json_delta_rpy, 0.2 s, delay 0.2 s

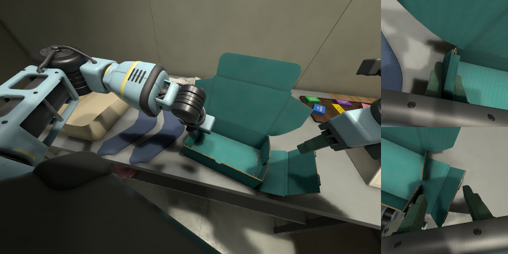R 495 -127 961, 29 10 -95, 60 -79 10, 59. L 529 171 818, 46 2 -89, 3 -100 0, 9. Base. Head 30 47. Camera 216 39 1190, 59 34 -73, 50 -87 0

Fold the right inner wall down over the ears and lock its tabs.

{"right": {"position": {"x": 3.7, "y": -13.8, "z": -1.2}, "rotation": {"roll": 2.3, "pitch": -1.9, "yaw": -7.5}}, "left": {"grip": 0.04}}
